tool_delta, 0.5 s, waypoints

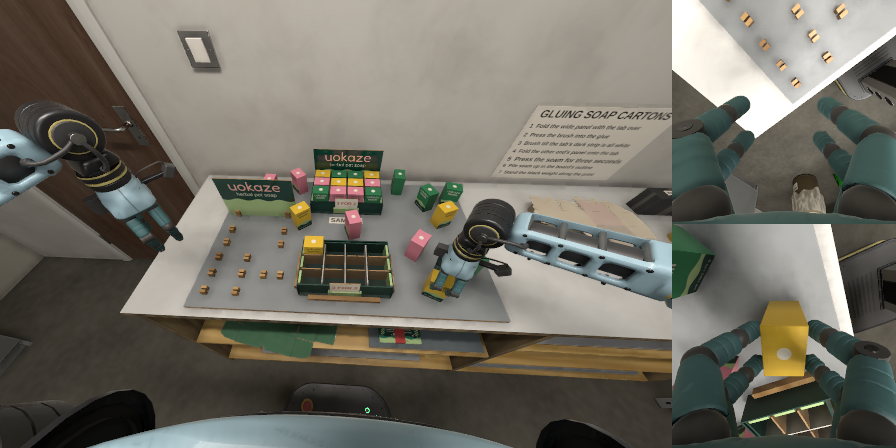R 270 523 253, 0 100 0, -43 0 -90, 36, tips 19 -26 131, 19 27 131, -19 26 131, -19 -26 131. L -371 375 293, 1 100 0, 73 -1 -69, 58, tips 18 37 131, 19 -37 131, -19 -37 131, -19 37 131. Base. Head 3 50. Camera 614, 0 77 64, 100 0 0

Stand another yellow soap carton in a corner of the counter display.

R470495433500500488483t500512497i500482495m500483495r500517495 L500500500500500500501t500500500i500500500m500499500r500500500 B500500500
